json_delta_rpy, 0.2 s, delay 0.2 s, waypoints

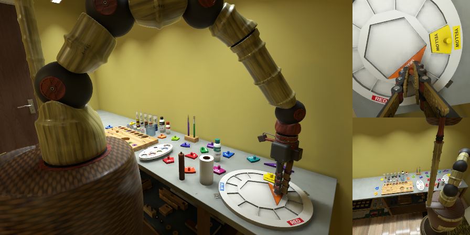R 612 -300 39, -1 0 -100, 100 2 -1, 9. Base. Camera 18 -541 446, 54 80 -25, 82 -56 -3

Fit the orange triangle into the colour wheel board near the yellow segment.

{"arm": {"position": {"x": -0.4, "y": 0.5, "z": -1.5}, "rotation": {"roll": 0.0, "pitch": 0.1, "yaw": 0.2}, "grip": 0.11}, "base": {"forward": 0.2, "left": -0.6, "turn_left": -0.1}}
